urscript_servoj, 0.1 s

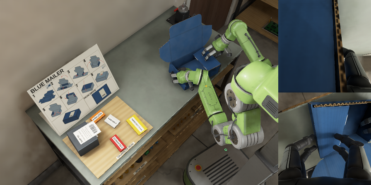R joints -2 -15 55 77 61 -125 -35, 521 -105 80, 24 31 -92, 2 95 32, 49, tips 18 -32 146, 18 33 146, -18 32 146, -18 -32 146. L joints -16 -34 49 87 4 -69 -51, 540 122 34, 71 2 -70, -3 100 0, 4, tips 19 9 143, 18 -11 142, -18 -12 143, -18 7 144. Torso joints 741. Base. Camera -193 823 1338, 47 -29 -83, -53 -85 0
servoj([-0.0405, -0.2677, 0.9561, 1.3439, 1.0723, -2.1807, -0.6066]) # right
rq_move(155) # right
set_thumb([0.018, -0.032, 0.146]) # right
set_index([0.018, 0.033, 0.146]) # right
set_middle([-0.018, 0.032, 0.146]) # right
set_ring([-0.018, -0.032, 0.146]) # right
servoj([-0.2771, -0.5871, 0.8509, 1.5122, 0.0756, -1.1982, -0.8845]) # left
rq_move(248) # left
set_thumb([0.019, 0.009, 0.143]) # left
set_index([0.018, -0.011, 0.142]) # left
set_middle([-0.018, -0.012, 0.143]) # left
set_ring([-0.018, 0.007, 0.144]) # left
set_torso([0.741])
set_base([0.000, 0.000, 0.0000])

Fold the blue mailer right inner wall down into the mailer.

servoj([-0.1602, -0.2141, 0.8892, 1.3731, 0.8325, -2.1763, -0.5864]) # right
rq_move(244) # right
set_thumb([0.018, -0.015, 0.142]) # right
set_index([0.018, 0.007, 0.139]) # right
set_middle([-0.018, 0.009, 0.140]) # right
set_ring([-0.018, -0.009, 0.140]) # right
servoj([-0.2706, -0.6103, 0.8722, 1.4962, 0.0698, -1.1604, -0.9018]) # left
rq_move(255) # left
set_thumb([0.019, -0.005, 0.136]) # left
set_index([0.018, 0.007, 0.133]) # left
set_middle([-0.018, 0.010, 0.132]) # left
set_ring([-0.018, -0.017, 0.130]) # left
set_torso([0.738])
set_base([0.000, 0.000, -0.0002])
